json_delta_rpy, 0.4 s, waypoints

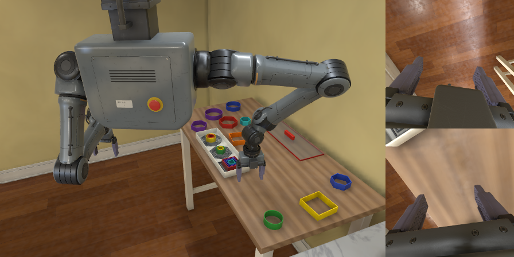R 141 -361 940, 0 0 -100, 21 -98 0, 85. L 231 317 971, 0 0 -100, 0 -100 0, 94. Base. Camera -834 -284 1753, 85 14 -51, 13 -99 -5

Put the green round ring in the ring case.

{"right": {"position": {"x": -128.6, "y": -64.0, "z": -12.0}, "rotation": {"roll": 0.2, "pitch": -0.1, "yaw": -11.6}}, "left": {"position": {"x": 0.0, "y": -0.4, "z": -0.1}}, "base": {"forward": 0.1, "left": -0.1, "turn_left": 0.0}}
